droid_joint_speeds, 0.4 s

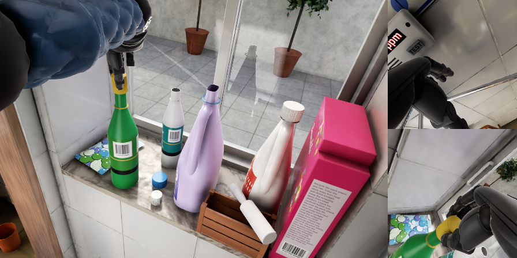R joints -47 95 45 103 117 -47 -38, 453 -413 356, 11 8 -99, 71 69 14, 28, tips 17 25 123, 25 68 125, 6 69 124, -14 42 56. L joints 84 53 -56 117 67 -99 55, 478 250 477, 0 0 -100, -100 0 0, 96, tips 17 13 122, 29 -106 123, 6 -107 125, -18 -107 121. Torso joints 605. Camera -23 -793 630, 78 28 -56, 40 -91 11

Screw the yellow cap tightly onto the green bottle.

[-0.07, 0.25, -0.04, -0.23, 0.24, -0.16, 0.00, 0.86, 0.000, 0.000, 0.000, 0.000, 0.000, 0.000, 0.000, 0.000, 0.000, 0.000, 0.000, 0.000, 0.00, 0.00, 0.00, 0.00, 0.00, 0.00, 0.00, 0.00, 0.000, 0.000, 0.000, 0.000, 0.000, 0.000, 0.000, 0.000, 0.000, 0.000, 0.000, 0.000, 0.000]
